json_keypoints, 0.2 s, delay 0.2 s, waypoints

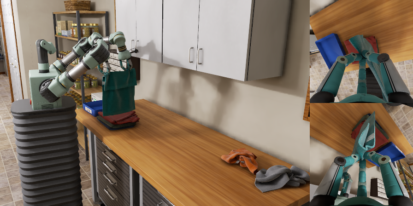R 426 -32 414, 32 12 -94, -34 94 1, 6, tips 0 -9 147, 12 5 146, -7 8 146. L 598 32 415, 32 12 -94, 35 -94 0, 3, tips 0 10 147, -1 -7 144, -10 -2 145. Base. Camera -36 -1961 765, 37 89 -28, 92 -39 1
{"right": {"points": [387.5, -46.6, 527.0, 430.0, -43.8, 414.1, 421.2, -19.8, 414.3], "thumb": [0.0, -9.1, 147.1], "index": [11.9, 5.3, 145.7], "middle": [-6.9, 7.7, 145.9]}, "left": {"points": [559.9, 17.7, 528.1, 601.6, 21.5, 415.1, 593.8, 42.6, 415.2], "thumb": [0.0, 10.3, 147.0], "index": [-1.0, -6.8, 143.7], "middle": [-10.4, -2.4, 144.7]}, "base": [0.0, 0.0, 0.000]}

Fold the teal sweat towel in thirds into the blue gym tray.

{"right": {"points": [386.3, -46.7, 526.7, 431.2, -49.9, 413.9, 418.5, -15.0, 413.9], "thumb": [0.0, 14.4, 132.5], "index": [-15.0, -8.6, 127.0], "middle": [15.8, -9.1, 126.1]}, "left": {"points": [560.3, 18.1, 527.3, 604.9, 15.2, 414.4, 592.0, 49.7, 414.5], "thumb": [0.0, -12.6, 133.0], "index": [-19.0, 11.4, 125.1], "middle": [14.6, 8.4, 126.8]}, "base": [-8.8, 61.3, -0.023]}
